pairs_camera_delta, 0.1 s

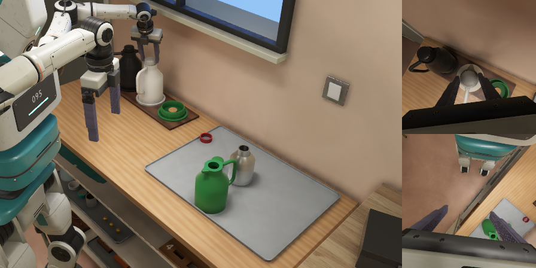R -259 -31 1185, -5 81 58, 25 -55 80, 128. L -230 -342 1986, 1 58 81, 98 16 -13, 57. Base. Camera 1107, 5 -81 -58

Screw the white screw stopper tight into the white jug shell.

R: position x=+0 y=+0 z=+0 | L: position x=+0 y=+0 z=+1 rotation rx=+0.7 ry=-8.6 rz=-6.4 grip=-19 | base forward=+0 left=+0 turn_left=+0.0
